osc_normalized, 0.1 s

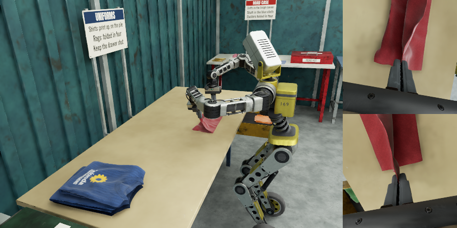R 424 -165 921, -10 4 -99, 99 -3 -10, 2. L 436 127 927, -9 -39 -92, -100 3 9, 2. Base. Camera -108 1711 1620, 40 -84 -37, -91 -41 -5

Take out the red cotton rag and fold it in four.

[-0.013, -0.003, 0.050, 0.013, -0.022, 0.013, 0.99, -0.033, 0.000, 0.050, -0.030, -0.023, 0.012, 0.95, 0.000, 0.000, 0.000]
